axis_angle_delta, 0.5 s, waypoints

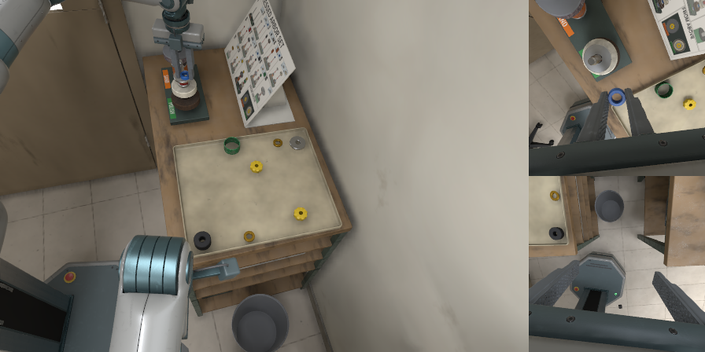R 507 -125 342, 0 0 -100, 0 -100 0, 128. L 471 578 242, 0 0 -100, 98 -18 1, 28. Base. Camera 589 -252 1020, 11 51 -85, 99 -7 8

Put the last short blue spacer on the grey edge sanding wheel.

right position: 0.0 0.0 0.0; rotation: 0.71 -0.64 -0.29 0.1
left position: -3.1 14.9 3.1; rotation: 0.02 0.01 -1.00 15.8; gripper: 2.0
base: 0.0 0.0 0.0
